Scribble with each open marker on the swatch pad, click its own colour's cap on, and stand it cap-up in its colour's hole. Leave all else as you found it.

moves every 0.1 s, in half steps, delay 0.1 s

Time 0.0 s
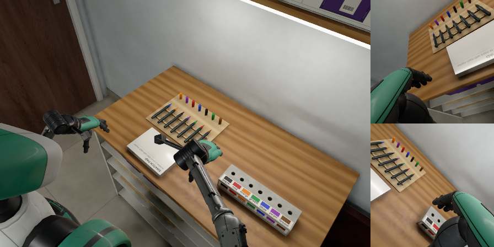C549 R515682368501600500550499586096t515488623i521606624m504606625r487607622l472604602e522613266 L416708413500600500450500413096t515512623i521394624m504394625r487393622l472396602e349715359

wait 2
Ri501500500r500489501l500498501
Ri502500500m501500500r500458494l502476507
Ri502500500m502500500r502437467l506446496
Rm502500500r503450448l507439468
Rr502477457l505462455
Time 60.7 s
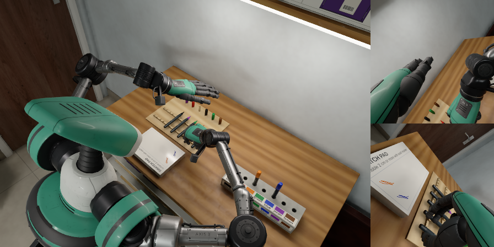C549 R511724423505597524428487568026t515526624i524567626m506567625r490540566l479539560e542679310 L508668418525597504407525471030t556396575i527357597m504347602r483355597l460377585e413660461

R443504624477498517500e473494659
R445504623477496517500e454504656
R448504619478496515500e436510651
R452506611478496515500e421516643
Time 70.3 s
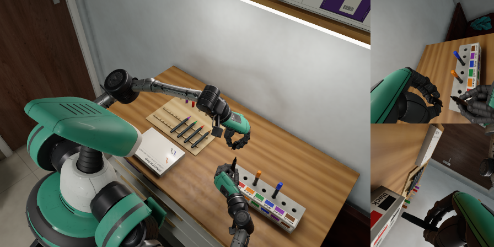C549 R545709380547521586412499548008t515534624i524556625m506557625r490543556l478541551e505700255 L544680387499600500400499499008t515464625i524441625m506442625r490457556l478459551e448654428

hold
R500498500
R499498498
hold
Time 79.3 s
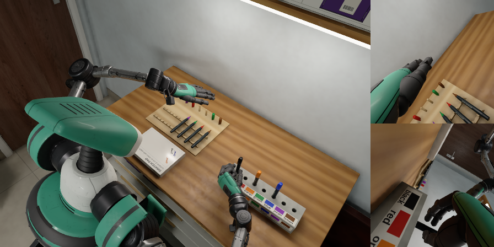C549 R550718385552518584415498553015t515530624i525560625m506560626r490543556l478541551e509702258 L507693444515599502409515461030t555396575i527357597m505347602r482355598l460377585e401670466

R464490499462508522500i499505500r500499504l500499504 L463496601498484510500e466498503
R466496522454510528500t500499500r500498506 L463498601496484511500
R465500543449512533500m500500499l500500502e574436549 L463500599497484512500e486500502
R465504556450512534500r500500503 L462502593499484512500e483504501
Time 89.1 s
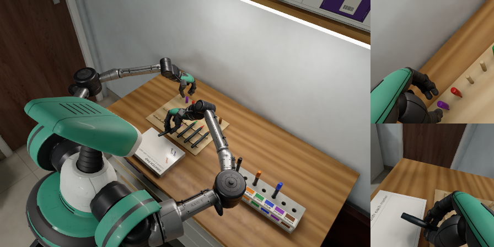C549 R485721436463590478444497583008t515534624i524557626m506558625r490540561l479540555e536686346 L505723497500600500419500441025t515473624i524433625m506434625r490460566l479461559e402682468

R442480395477528526500
R444484398475526527500r500501497l500501498
R450490407476526524500e509498416
R462500429481522520500e504496432
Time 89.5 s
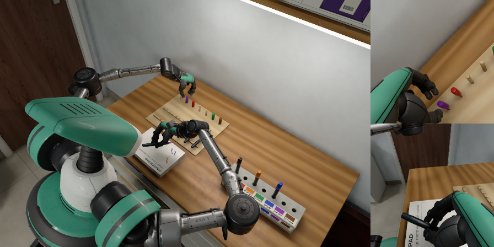C549 R473717414443578474461502592008t515534624i524557626m506558625r490541558l479540553e542685326 L505723497500600500419500441025t515473624i524433625m506434625r490460566l479461559e402683468

R474508455485516516500r500501499l500501499
R488508479492508511500
R497504493
hold
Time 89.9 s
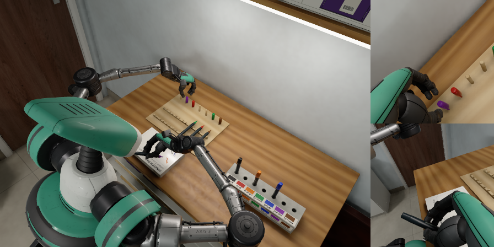C549 R467717403431568475473508596008t515534624i524557626m506558625r490542556l478541552e542685316 L505723497500600500419500441025t515473624i524433625m506434625r490460566l479461559e402682468

hold
R497500499496506497500 L499512498
R497504499494512496500 L500528500
R497514499495510498500 L498536501m500500501
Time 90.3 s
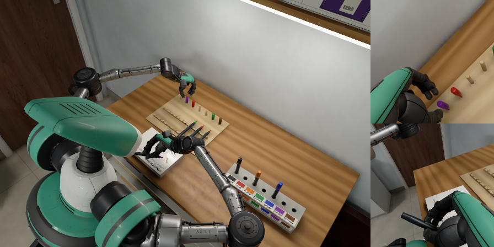C549 R467718403431568475474509596008t515534624i524557626m506558625r490542556l478541552e542685315 L505724497500600500419500441025t515473624i524433625m506434625r490460566l479461559e402683468

R498524501 L498532501t500497500i500502500m500502501
R501528502 L500520500t500495500i500504500m500504500
R500524504 Li500504500m500505500
R500514520 Lt500496500i500504500m500505500
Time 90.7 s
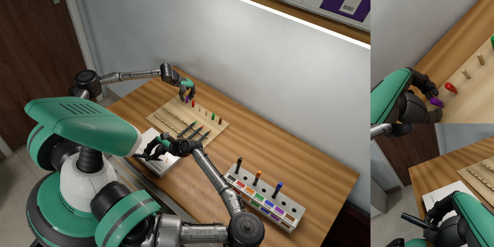C549 R466722403430568476478512597008t515534624i524557626m506558625r490542556l478541552e542686315 L505730497500600500419500441021t515471624i524435625m506435625r490460566l479461559e402686468

R502506537 Lt500496500i500505500m500505500
R502502543 L500500500t500496500m500505500
R501500535 Lt500496500i500505500m500505500
R497500504502502499500e498492505 Lt500499500i500501500m500501500
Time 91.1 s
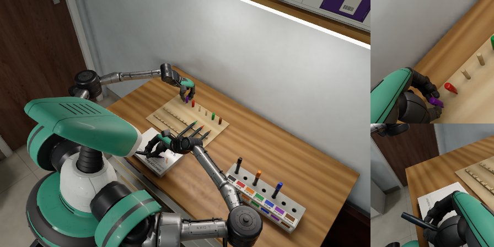C549 R467724410430568476478512597008t515534624i524557626m506557625r490542556l478541552e542687321 L505730497500600500419500441011t515467625i524440625m506441626r490460566l479461559e402686468

R492500473 L499500498500498500500t500495498i500502499m500502498
R489500459 Lt501490497i499503499m500504498r500500497l500500498
R492502464 L499496498t501488496i499505498m499505497l501500497
R496500495 L500480500r500500497
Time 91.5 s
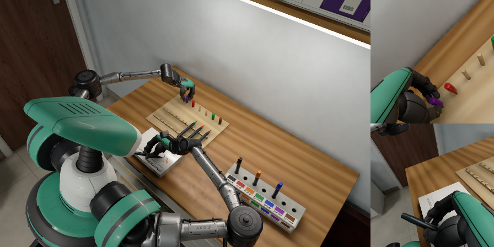C549 R465724407430568477479511597008t515534624i524557626m506557625r490542556l478541552e542686318 L505730497500600500420500440009t515466624i524441625m507442625r490460565l478461559e402685468

R499500527 L500462500i499506498m499506498r500500497l501499497
R502500541 L504448494500502500500i499507498m500504499r500500497
R503498539 L509444482500506500500r500500497l500500498e508474498
R502482523e499488522 L524446453500510500500r500500497l500500498e518472496
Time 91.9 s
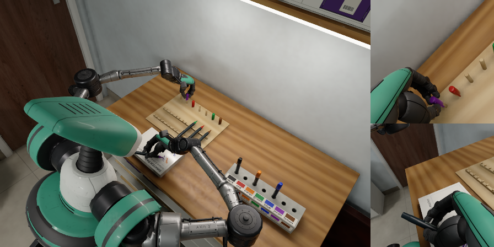C549 R465724410430568477479511597008t515534624i524557626m506557625r490542556l478541552e542687321 L506724497500600500419500441006t515464624i524441625m506445624r490460561l479460555e402683468

R509464505503500496500 L540454424500512500500e530476493
R532448483511500486500 L547460407500512500500m500502499r500499498l500499498
R557446467517502474500 L547466403500514500500
R583450455521504468500 L546468401500514500500
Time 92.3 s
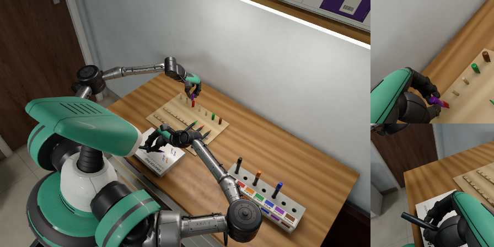C549 R468718412433571479479509597008t515534624i524557626m506557625r490542556l478541552e542683321 L513714483500600500415500447006t515464624i524441625m506445625r490460558l479460553e408678467

R597458448522504467500 L546468399500514500500r499499499l500499499e547480482
R603466441523502465500 L544468400500514500500e548478480
R604470438524500462500 L541468399500516500500e549478477
R603474436528498460500 L537466401500516500500i498507497r500499499e548482475
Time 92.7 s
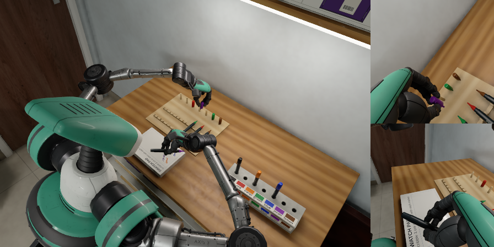C549 R488710402452587494483498599008t515534624i524557626m506557625r490542556l478541552e540679301 L522708463500600501410500456006t515464624i524441625m506445625r490459557l478458552e417675463

R603478436530496460500 L535466400500516500500e545476473
R599480434532492456500 L534464398500516500500
R595482434535488453500 L532462399500516500500
R583486437536484450500 L530462400499518498500
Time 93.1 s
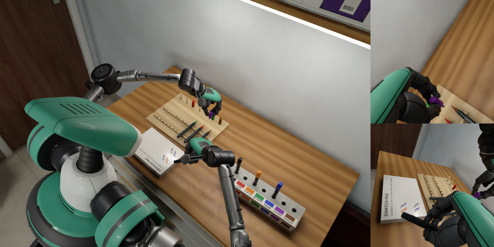C549 R510705389479597513478482596008t515534624i524557626m506557625r490542556l478541552e531682278 L530701442500600501406500467006t515464624i524441625m506445625r490458556l478458551e427670457

R572492442536480450500 L528462399499518498500
R559496451534476451500 L526460400498518501500
R551500458534476451500e441524450 L524458400500518500500e543472451
R542504467534474451500e446528461 L523458399499520498500e542470447
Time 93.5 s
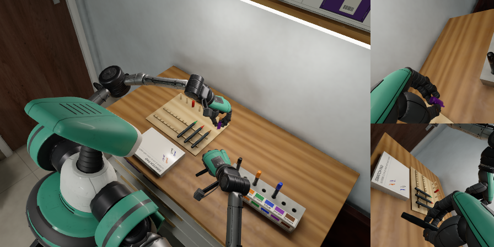C549 R527703378510592538457469585008t515534624i524557626m506557625r490542556l478541552e517686261 L536693421500600500402500479006t515464624i524441625m506445625r490458556l478458551e437666449

R536504472534472451500e452526467 L523458399499520498500
R528508480532472450500e461526478 L521458399498518501500e538472440
R525512488532472450500e471530485 L520460407500516500500e527454434
R522514501533472452500e483530492 L517466423499512498500e513450443
